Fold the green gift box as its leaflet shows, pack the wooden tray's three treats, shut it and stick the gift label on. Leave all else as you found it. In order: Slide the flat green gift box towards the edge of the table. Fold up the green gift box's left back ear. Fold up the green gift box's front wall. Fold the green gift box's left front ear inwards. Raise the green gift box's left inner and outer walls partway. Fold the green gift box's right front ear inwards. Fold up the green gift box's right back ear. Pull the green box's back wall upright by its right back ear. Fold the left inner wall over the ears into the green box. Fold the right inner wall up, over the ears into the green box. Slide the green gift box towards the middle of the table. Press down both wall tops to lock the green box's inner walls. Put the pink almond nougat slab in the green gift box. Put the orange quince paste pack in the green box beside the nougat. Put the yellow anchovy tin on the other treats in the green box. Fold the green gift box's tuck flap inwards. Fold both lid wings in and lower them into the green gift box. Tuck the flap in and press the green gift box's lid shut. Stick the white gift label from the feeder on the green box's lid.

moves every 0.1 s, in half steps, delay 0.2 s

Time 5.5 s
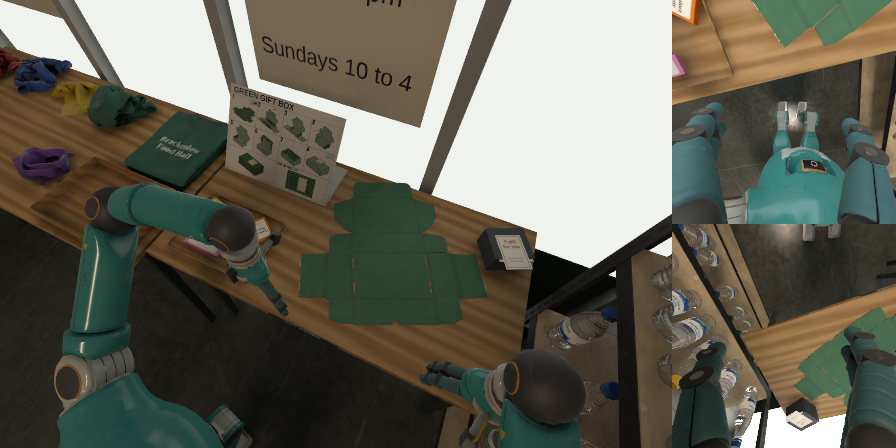C556 R559653264500600501425499566126t500425646i512574647m488574647e538629202 L463665320500600500575500434126t500575645i512426647m488426647e396629346

hold
B503498503
B510492511
B520485521
B529478530
B536473538
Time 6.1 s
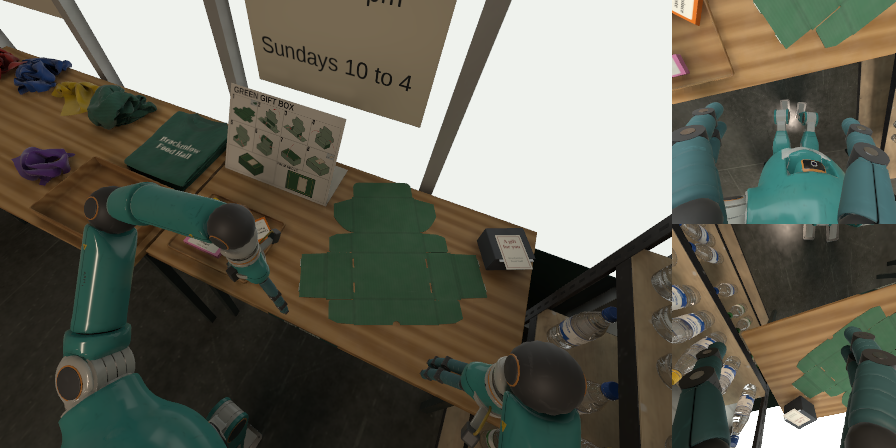C556 R560652268500600501423500564126t500425646i512574647m488574647e541629204 L463664322500600500576500435126t500575645i512426647m488426647e396629346

B541470543
B543469544
B542470543
B537473539
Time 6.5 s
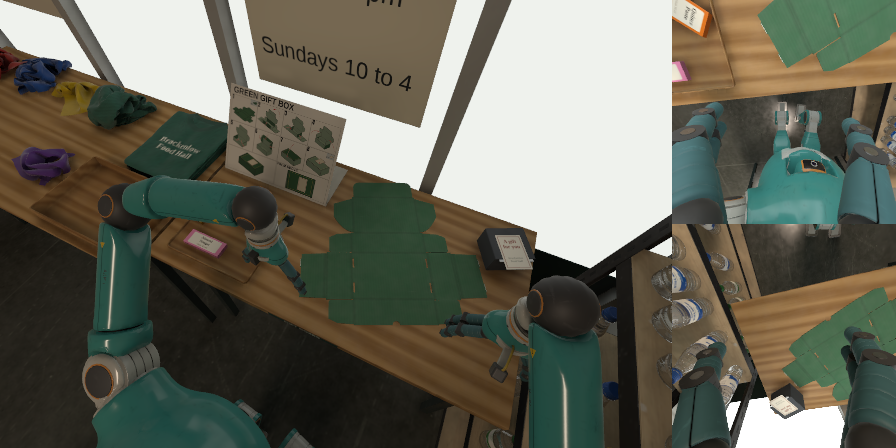C556 R574653290500600501416499555126t500425646i512574647m488574647e560629222 L472665332500600500583500445126t500575645i512426647m488426647e401629348

B531478533
B523483525
B513490515
hold
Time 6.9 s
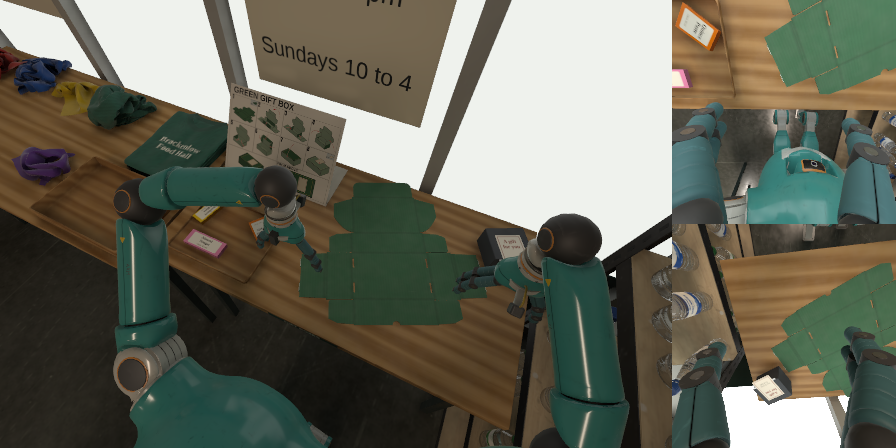C556 R585653312499600501411499545126t500425646i512574647m488574647e579629244 L478665343500600500589500454126t500575645i512426647m488426647e406629351

hold
hold
hold
hold
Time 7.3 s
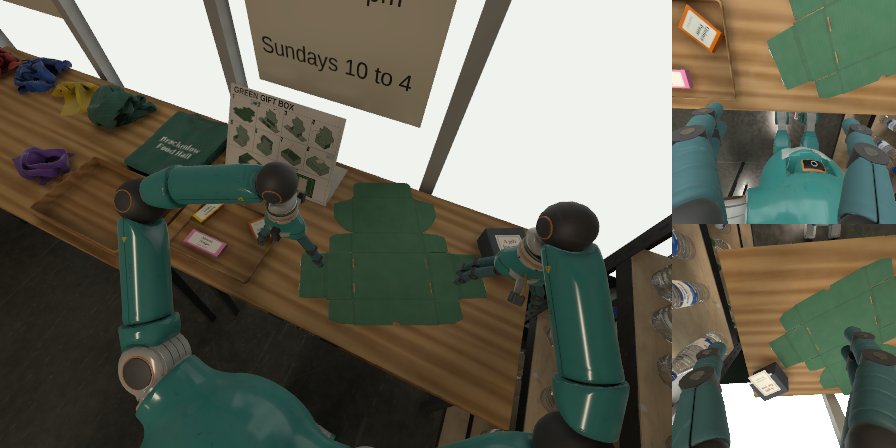C556 R585652315500600501410499544126t500425646i512574647m488574647e582629250 L478665344500600500590500456126t500575645i512426647m488426647e407629352

hold
hold
hold
R500496500 L500496500
R500486500e496484498 L500486500e507504510
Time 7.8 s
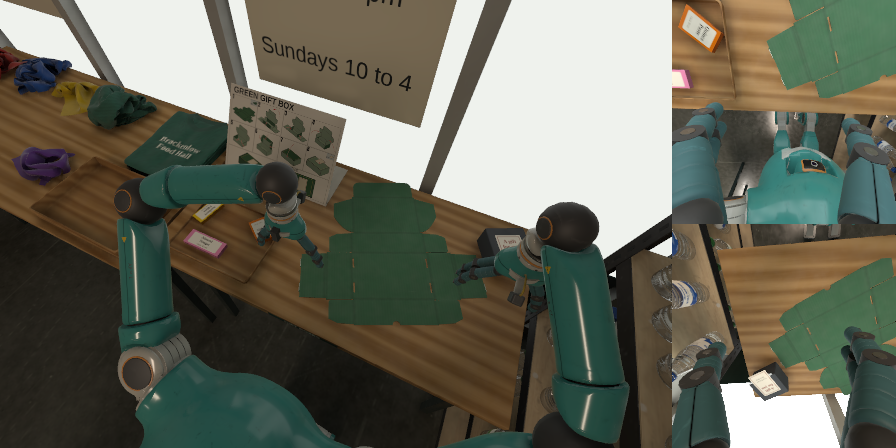C556 R585653315500600501410499544126t500425646i512574647m488574647e582629249 L478665344500600500590500456126t500575645i512426647m488426647e407629352

R499472498e495470496 L499472498e510500515
R499460498502500499500e495462496 L499462498502500499500e511488512
R499454498e494460499 L500456500e510480508
R499446498e492454503 L500446500e512474504
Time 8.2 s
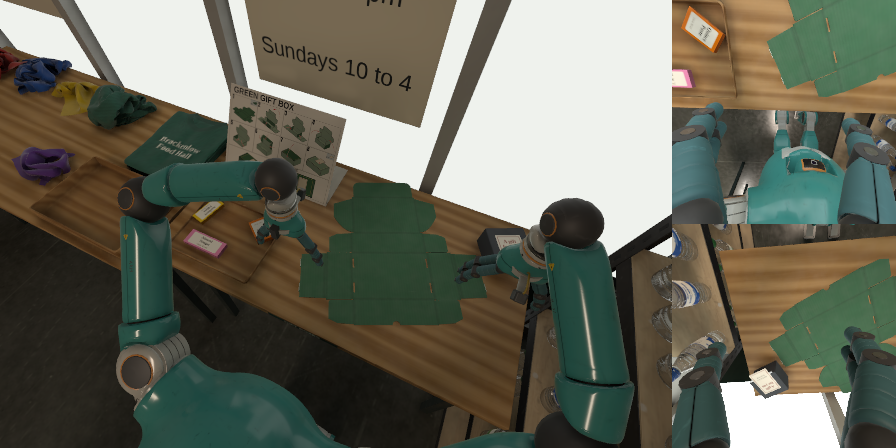C556 R585649315500600501410499544126t500425646i512574647m488574647e582626249 L478661344500600500590500456126t500575645i512426647m488426647e408629353

R500446500e489452502 L500444500e513470501
R500452500e491454501 L499452498e509468499
R499458498e496458498 L499460498e503468498
R499456498502500499500e496458498 L500456500e502464496
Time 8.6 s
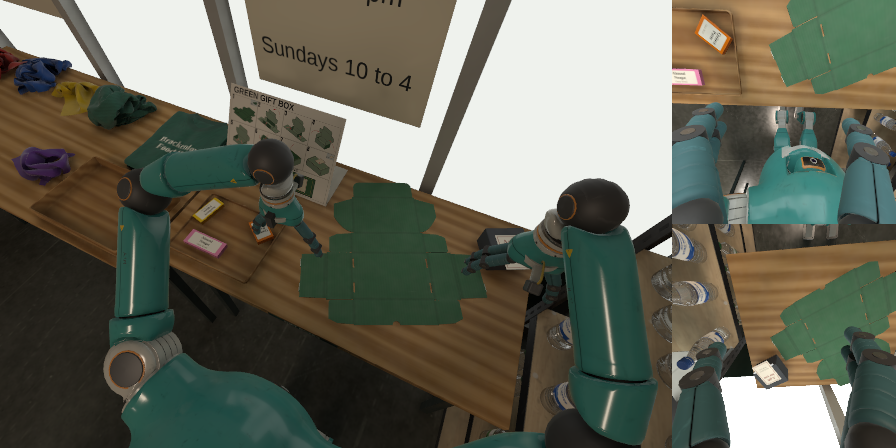C556 R585638315500600501410499544126t500425646i512574647m488574647e580616249 L478650344500600500590500456126t500575645i512426647m488426647e410624354

R500456500e494458499 L502456499502500499500e502462496
R500456500e494458499 L501456497e501462494
R499454498e493456497 L499456498e501460494
R499454498e493454497 L500456500e500458493
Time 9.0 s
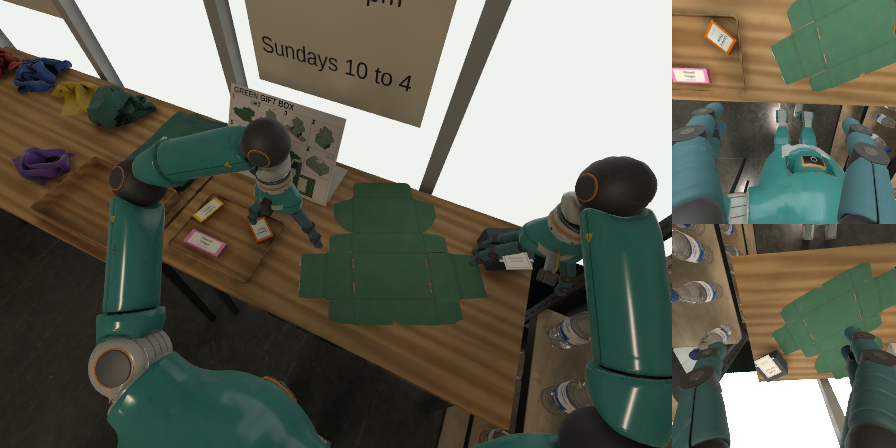C556 R585628314500600502410500544126t500425646i512574647m488574647e579607249 L478640344501600501590500456126t500575645i512426647m488426647e411616353

R499454498e492454496 L499454498e498456489
R499452498e491452497 L499452498e498454487
R499452498502500499500e488452496 L499454498e497454485
R499458498e489456495 L499458498502500499500e497458485
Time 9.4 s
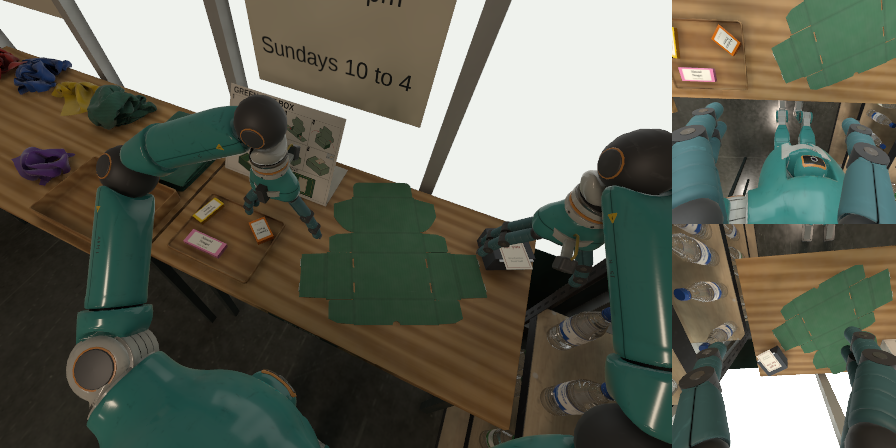C556 R585618314501600502410500544126t500425646i512574647m488574647e577597249 L478630343501600501590500456126t500575645i512426647m488426647e411607351

R500460500e486456497 L500460500e498460482
R501458502e480454499 L500458500e497456478
R501464502e478458503 L499464503e499460477
R502476503498500501500e478468507 L501474504498500501500e502470477
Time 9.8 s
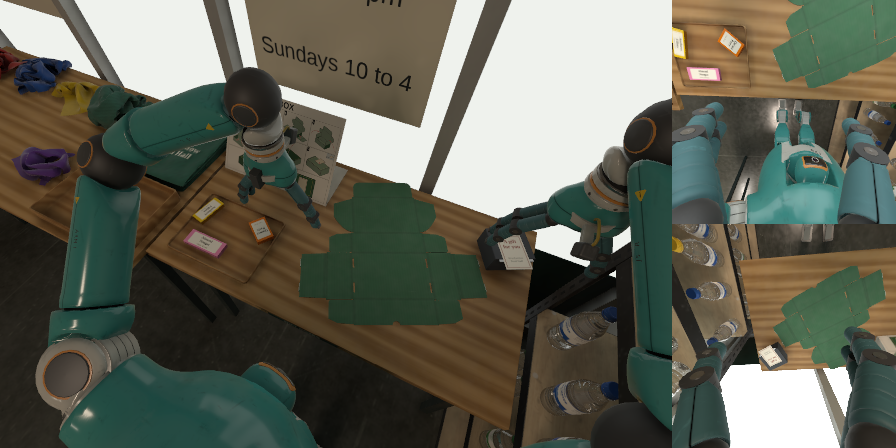C556 R584608314501600503410500544126t500425646i512574647m488574647e574587248 L478620343501600502590500456126t500575645i512426647m488426647e411597348

R504488507e475474510 L503486505497500502500e502476474
R504500509498500501500 L504498507e503490483
R503512508497500502500 L502510506498500501500
hold
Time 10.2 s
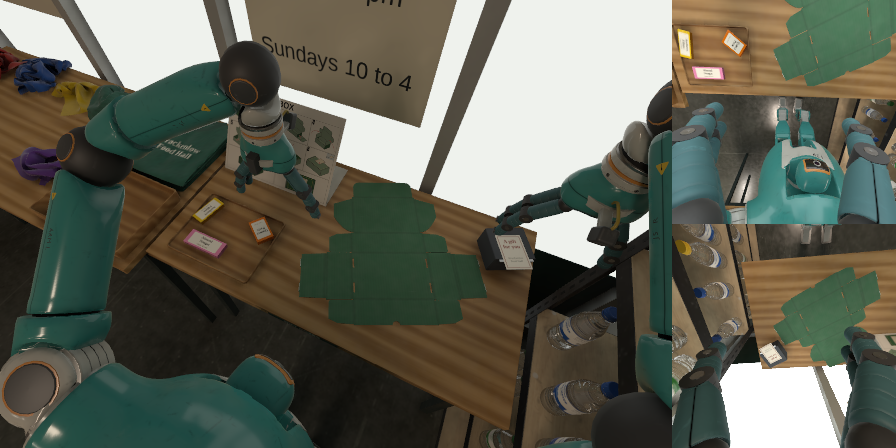C556 R585602314500600502410499544126t500425646i512574647m488574647e569579250 L478614343501600500590500456126t500575645i512426647m488426647e411590343

hold
hold
hold
E504508
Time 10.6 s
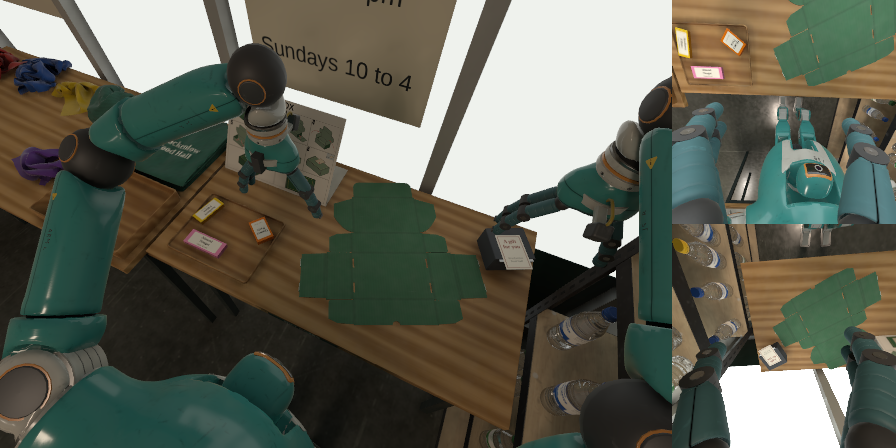C556 R585604316499600500410499544126t500425646i512574647m488574647e568579252 L478616345500600499590500456126t500575645i512426647m488426647e411591343

L501498502 E515529
E526553
E531564
E525552
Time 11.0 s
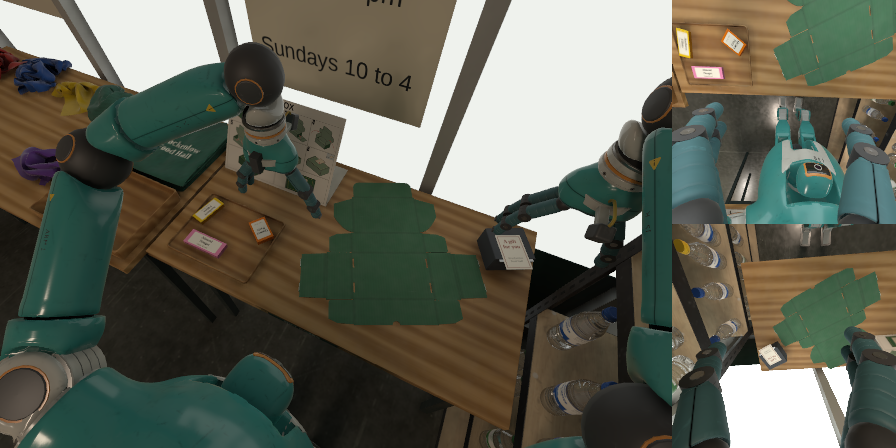C556 R585604315499600501410499544126t500425646i512574647m488574647e568579251 L478616344500600499590500456126t500575645i512426647m488426647e411591342

hold
hold
hold
hold
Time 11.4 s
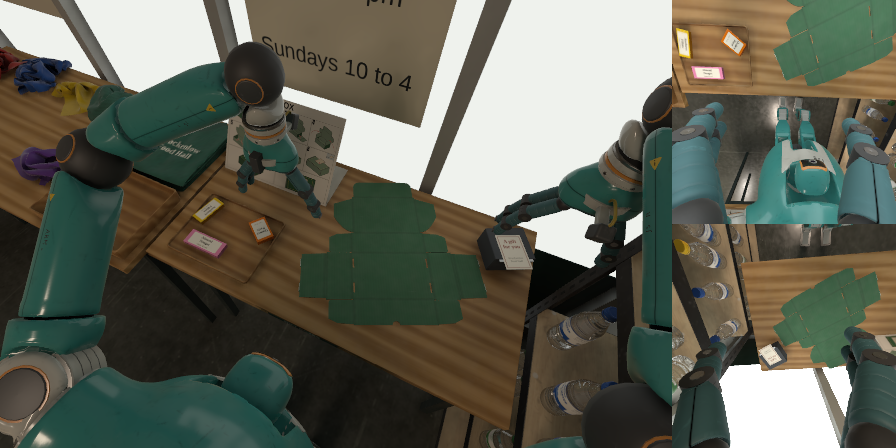C556 R585603315499600501410499544126t500425646i512574647m488574647e568579251 L478615344500600500590500456126t500575645i512426647m488426647e411591342

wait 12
R500500500
hold
hold
hold
hold
hold
hold
hold
L500500513t500498500i500502500m500502500e498492496
L500500527t500490500i500510500m500510500e497486495
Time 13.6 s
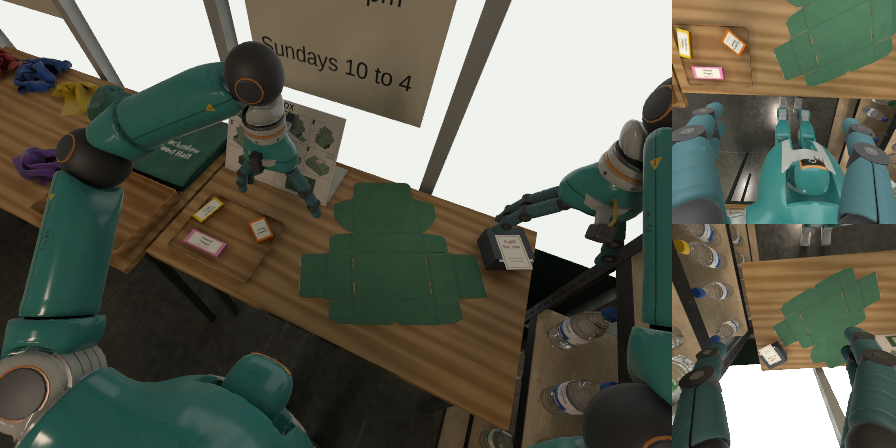C556 R585603315499600501410499544126t500425646i512574647m488574647e568579251 L478615344500600500590500456126t500575645i512426647m488426647e411590342

L499498521t500488500i500512500m500512500e497488495
L499500507t500489500i500511500m500511500
Lt500492500i500511500m500511500
Lt500494500i500511500m500511500
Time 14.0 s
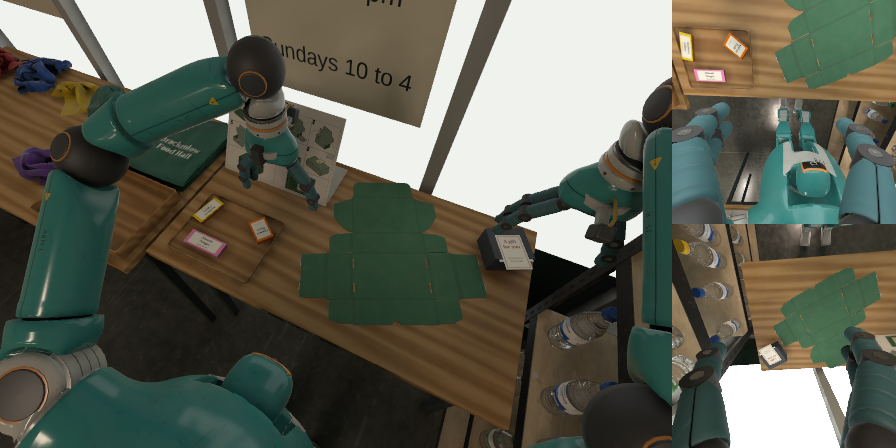C556 R585603315499600501410499544126t500425646i512574647m488574647e568579251 L478615348500600499590500456114t500566646i512435647m488435647e410589342

Lt500495500i500511500m500511500
L502502499497498499500t500494500i500511500m500511500
L507512496494496496500t500493499i500511495m500511495
L516526492486492494500t500492500i500511491m500511491
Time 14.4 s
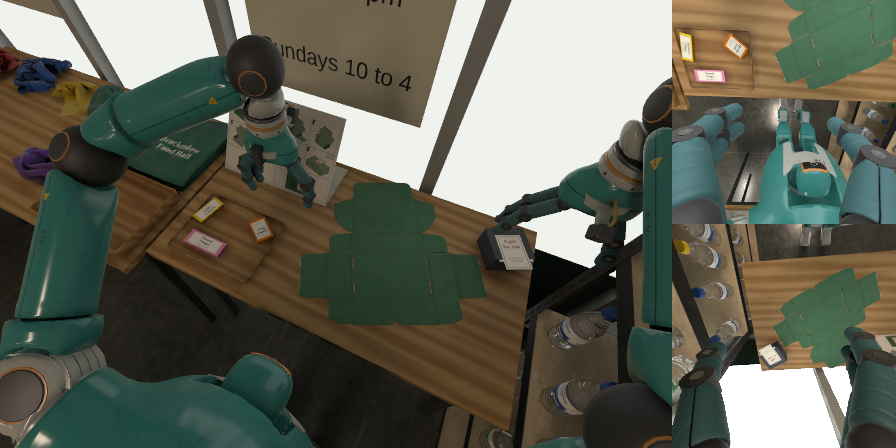C556 R585603315499600501410499544126t500425646i512574647m488574647e568579251 L478615348500600500590500456092t500557646i512448647m488448647e410589341

L528540489476486487500t500492500i500513485m500513485
L537552484467480483500t500491496i500507490m500507490
L542558477457474481500t500491492i500504493m500504493e490552521
L548560472447466479500t500491489i500502497m500502497e486560522
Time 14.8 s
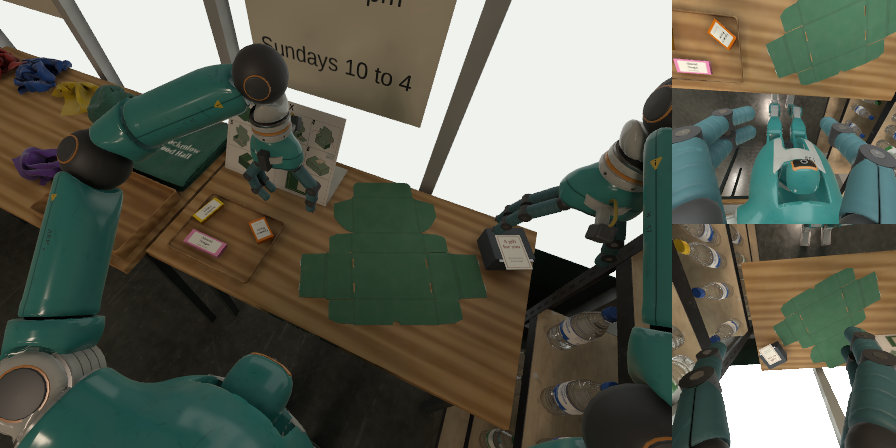C556 R585603315499600501410499544126t500425646i512574647m488574647e568579251 L482620346506599489592491462067t500549646i512464638m488464638e410593343

L553558472437458480500t500491488e484572521
L555554475429450482500t500491497i500503499m500503499e481582520
L556546483421442485500t500503503i500500499m500500499e475588517
L554542496415438491500t500501500i500499500m500499500
